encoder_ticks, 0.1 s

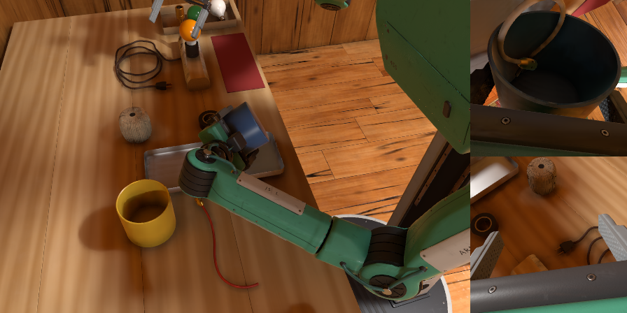R joints -18 46 37 109 91 -78 120, 463 -514 193, 57 53 -63, 76 -64 14, 110. L joints 21 -7 -40 82 -103 92 54, 378 -207 84, -60 -72 -36, 35 -63 69, 106. Torso joints 757. Camera 561 398 737, -17 -62 -76, -96 28 -1
1840,2570,2464,3285,3088,1163,3408,110,2283,1964,1594,2976,876,3100,2664,106,757

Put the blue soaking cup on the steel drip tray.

1839,2569,2465,3285,3088,1163,3408,110,2268,1962,1601,2973,906,3112,2697,77,757
